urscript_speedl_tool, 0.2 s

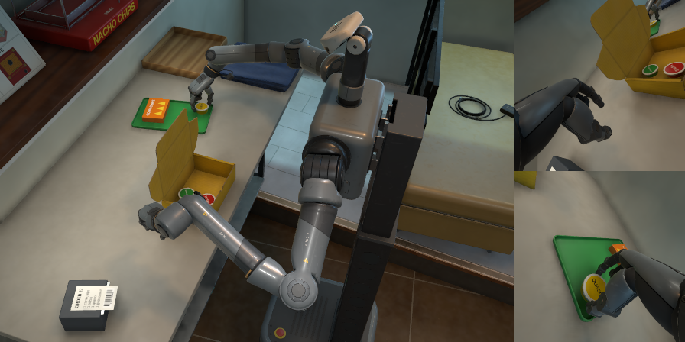R -200 1294 1697, -1 100 0, -87 -1 -50, 35, tips 17 10 124, 26 79 125, 6 44 69, -13 40 60. L -260 1167 945, -12 98 14, 61 18 -77, 24, tips 17 -18 124, 26 -74 125, 6 -44 75, -13 -41 67. Base. Camera 2205, 2 70 71, 100 -2 0

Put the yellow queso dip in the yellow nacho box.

speedl(in_tool([-0.001, 0.002, -0.142, 0.00, 0.00, 0.09]), a=5) # right
rq_move(202) # right
set_thumb([0.000, 0.000, 0.000]) # right
set_index([0.000, 0.000, 0.000]) # right
set_middle([0.000, 0.000, -0.010]) # right
set_ring([0.000, 0.000, -0.009]) # right
speedl(in_tool([0.000, 0.000, 0.000, 0.00, 0.00, 0.00]), a=5) # left
rq_move(191) # left
set_thumb([0.000, 0.000, 0.000]) # left
set_index([0.000, 0.000, 0.000]) # left
set_middle([0.000, 0.000, 0.000]) # left
set_ring([0.000, 0.000, 0.000]) # left
set_base([0.000, 0.000, 0.00])
